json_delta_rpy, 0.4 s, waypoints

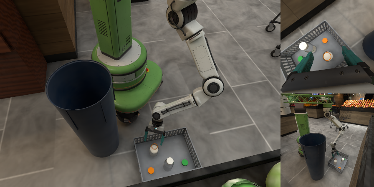R 428 -347 243, 17 -54 -83, -95 -30 0, 94. Camera 597 -784 1386, -31 50 -81, 85 53 0

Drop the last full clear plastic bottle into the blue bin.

{"arm": {"position": {"x": 11.5, "y": 5.8, "z": -38.8}, "rotation": {"roll": 0.3, "pitch": 0.0, "yaw": 0.1}}}
